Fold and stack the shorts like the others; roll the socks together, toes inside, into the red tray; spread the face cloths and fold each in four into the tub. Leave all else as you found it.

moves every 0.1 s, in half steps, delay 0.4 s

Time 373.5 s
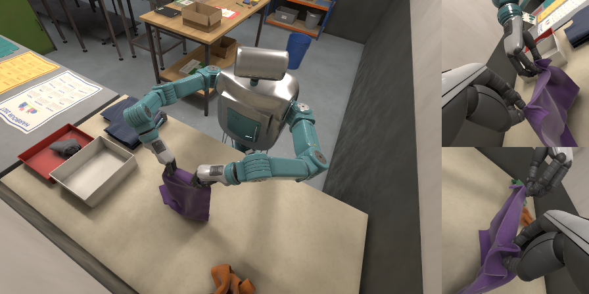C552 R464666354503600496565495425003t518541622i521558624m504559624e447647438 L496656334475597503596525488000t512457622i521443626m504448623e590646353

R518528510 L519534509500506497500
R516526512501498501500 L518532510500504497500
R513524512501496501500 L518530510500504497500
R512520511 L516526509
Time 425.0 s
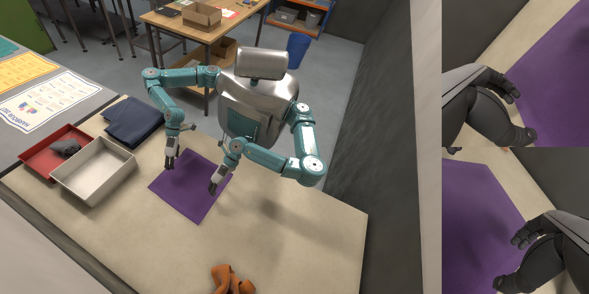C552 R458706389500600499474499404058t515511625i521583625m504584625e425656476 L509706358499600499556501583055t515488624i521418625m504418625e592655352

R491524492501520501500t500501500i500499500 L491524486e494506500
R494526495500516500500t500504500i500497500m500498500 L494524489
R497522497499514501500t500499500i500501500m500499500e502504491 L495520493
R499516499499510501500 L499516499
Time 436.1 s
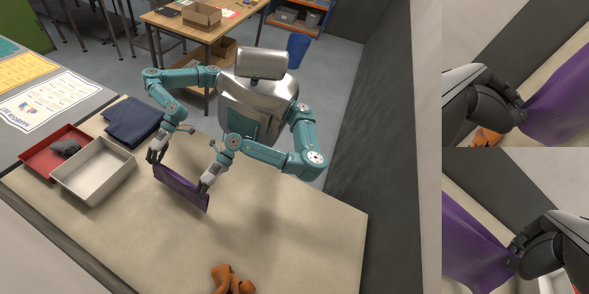C552 R446680371481594472449466421004t517541623i521560625m505560625e428650466 L495680338482594471552534578003t517459622i521442625m504440625e589647353

R494496489 L491496489
L496498496t500482493
R499500499499500501500 L500498500499500501500i498514494
hold
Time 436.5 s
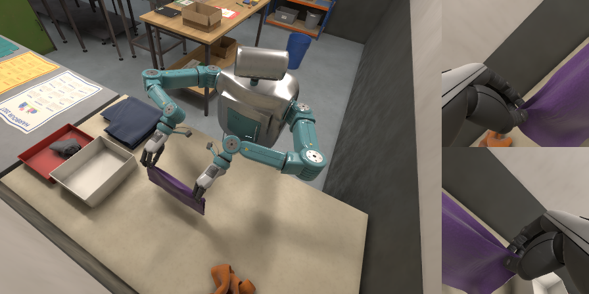C552 R443677366478592468450461423004t517542622i521561626m505560625e429650465 L493677333479592467551539577003t517459622i522442625m504440625e588646353

L501502499i499515494m500509496
hold
hold
hold
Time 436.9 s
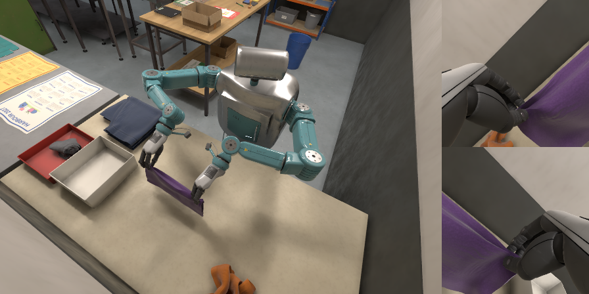C552 R442677365477592467450460423004t517542622i521561626m505560625e429650464 L492677332478591466550540576003t517459623i520442625m504440625e587646353

hold
hold
hold
hold
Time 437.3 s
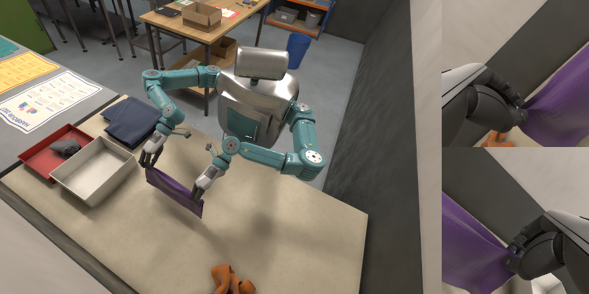C552 R442677365477592467450460423004t517542622i521561626m505560625e429650464 L492677332478591466550540576002t518459623i522442625m504441625e588647353

hold
hold
hold
hold
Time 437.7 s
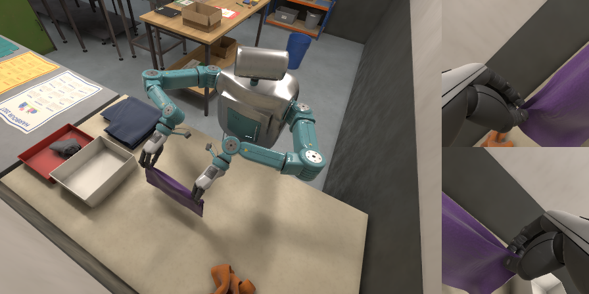C552 R442677365477592467450460423004t517542622i521561626m505560625e429650464 L492677332478591466550540576002t518459623i522442625m504441625e588647353

hold
hold
hold
hold
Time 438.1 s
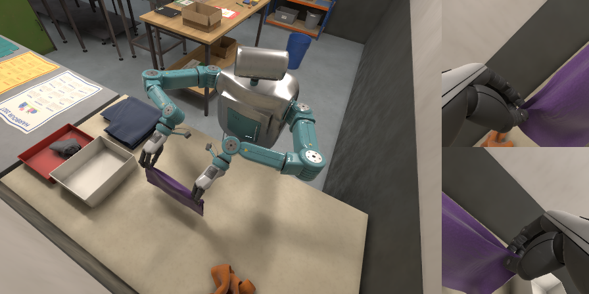C552 R442677365477592467450460423004t517542622i521561626m505560625e429650464 L492677332478591466550540576002t518459623i522442625m504441625e588647353

hold
hold
hold
hold
